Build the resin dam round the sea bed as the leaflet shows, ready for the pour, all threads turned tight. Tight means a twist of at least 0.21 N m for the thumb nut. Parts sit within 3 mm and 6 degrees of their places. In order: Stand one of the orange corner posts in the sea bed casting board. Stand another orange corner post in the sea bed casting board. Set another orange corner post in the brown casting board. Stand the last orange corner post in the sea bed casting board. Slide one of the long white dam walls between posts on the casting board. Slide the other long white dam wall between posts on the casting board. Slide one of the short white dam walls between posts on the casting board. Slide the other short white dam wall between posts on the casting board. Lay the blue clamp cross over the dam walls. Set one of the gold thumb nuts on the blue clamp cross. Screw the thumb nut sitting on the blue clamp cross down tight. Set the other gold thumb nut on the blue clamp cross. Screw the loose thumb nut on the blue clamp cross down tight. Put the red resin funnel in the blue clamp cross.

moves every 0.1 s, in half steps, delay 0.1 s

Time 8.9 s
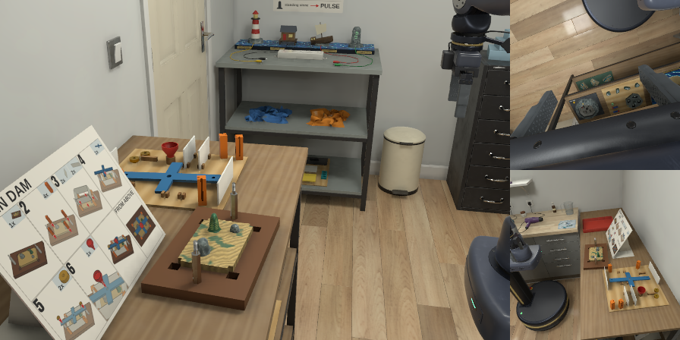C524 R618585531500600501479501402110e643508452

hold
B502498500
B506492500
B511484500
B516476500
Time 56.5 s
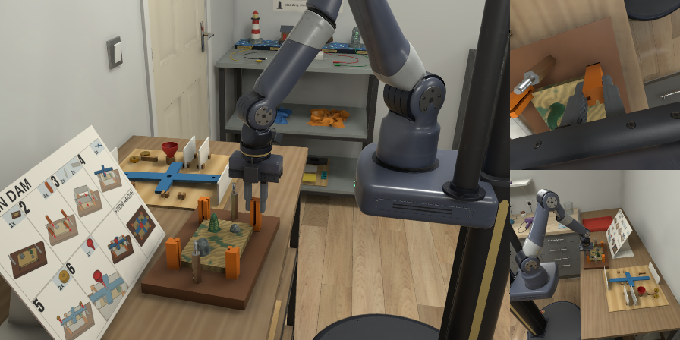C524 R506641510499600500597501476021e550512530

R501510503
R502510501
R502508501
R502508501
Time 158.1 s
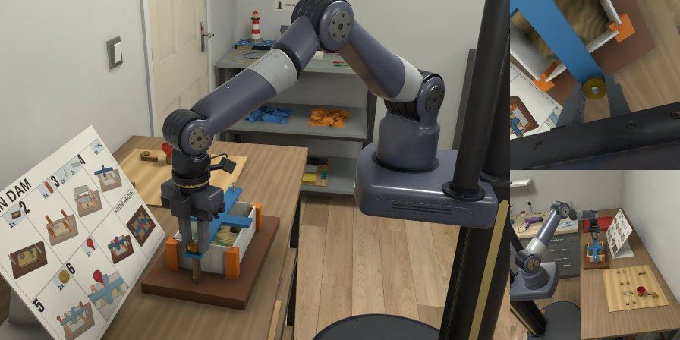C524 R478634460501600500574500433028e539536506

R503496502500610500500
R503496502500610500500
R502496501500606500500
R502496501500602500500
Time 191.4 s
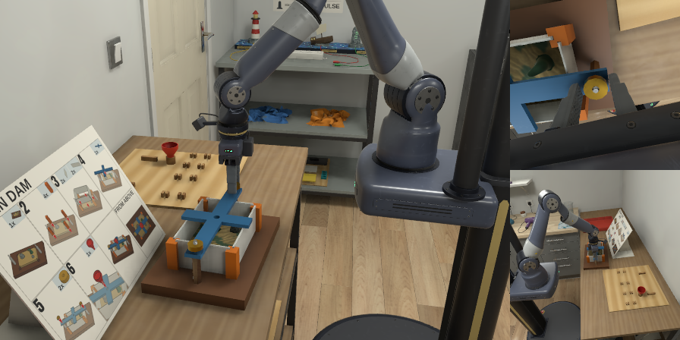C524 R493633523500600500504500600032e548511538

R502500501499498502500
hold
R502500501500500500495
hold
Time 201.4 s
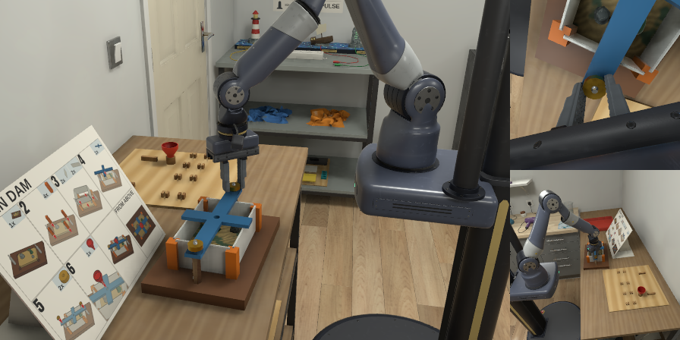C524 R493633523500600499407500463028e548511539

R501498498500610500500
R501498498500612500500
R501498498502608501500
R500498500502600501500
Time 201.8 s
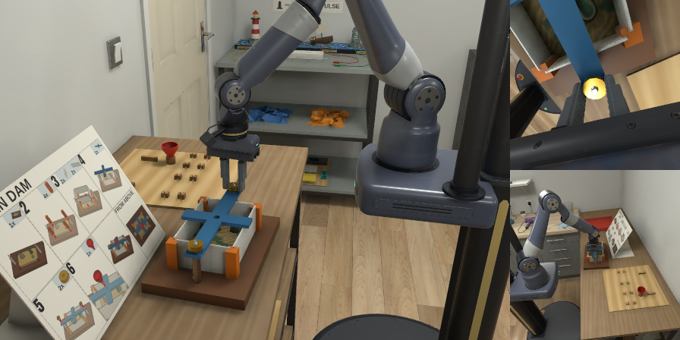C524 R493633523499600499415500552027e548511538

R500498500500578500500
R500498500500552500510
R500498500500528500500
hold
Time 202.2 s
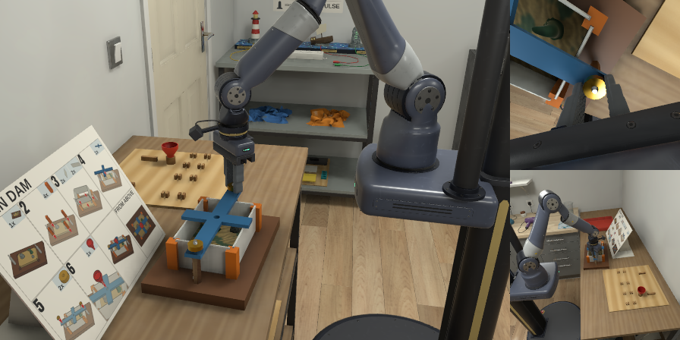C524 R493633523499600500451500587033e548511538

hold
R503500502500494500500
R503500502500472500500
R502498501500444500500
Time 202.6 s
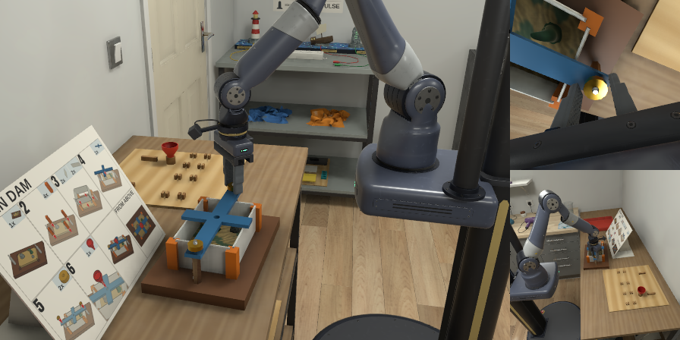C524 R493634523499600500449500586038e548511538

R502498501499416502500
R502498501497396501500
R502498501498390499500
R502498501500388500500
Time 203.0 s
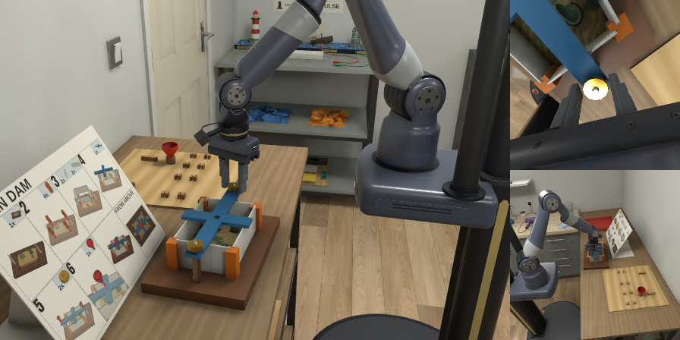C524 R493633523499600499411500546038e548511538

R502500501499386502500
R502500501497386501500
R503498502498388499500
R503498502500388500500
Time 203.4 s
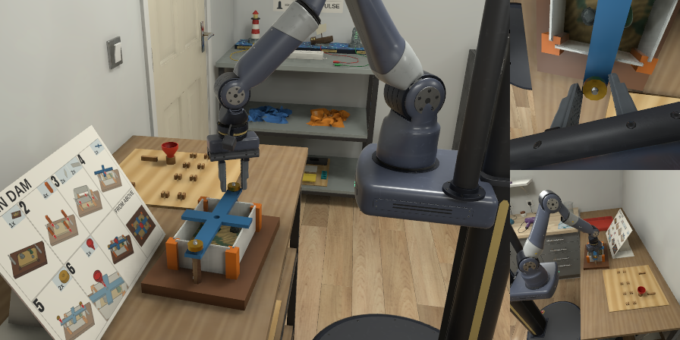C524 R493634523500600499411500455038e548511539

R502498501500386500500
R502500501498388499500
R501500503497388501500
R501498503499388502500
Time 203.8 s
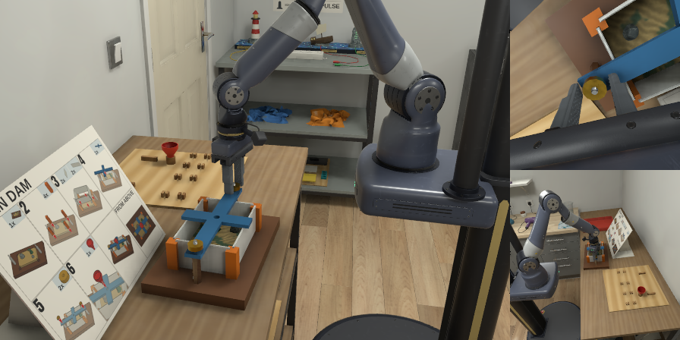C524 R493634523501600499475500403038e547512538

R502498501499388502500
R502498501500388500500
R502498501500386500500
R502498501498388499500
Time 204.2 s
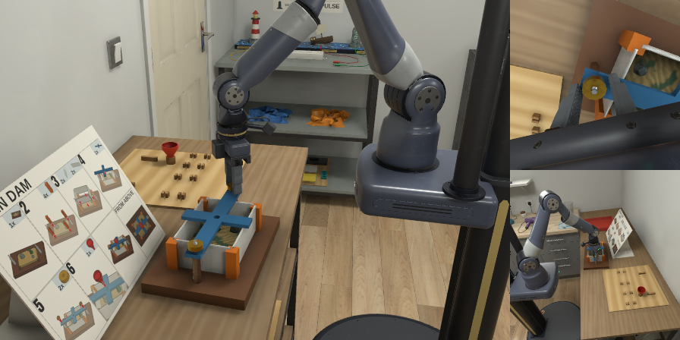C524 R493633523501600501555500416038e548512538

R502500501498390499500
R501500503499398502500
R502498501499420502500
R502498501500446500463
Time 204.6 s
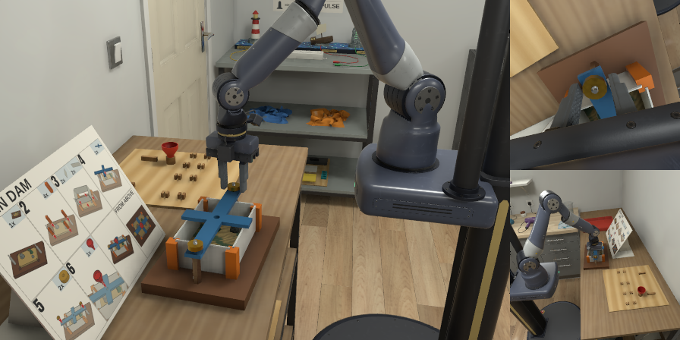C524 R493634523500600501598500480038e548512538

R502498501500472500500
hold
hold
hold
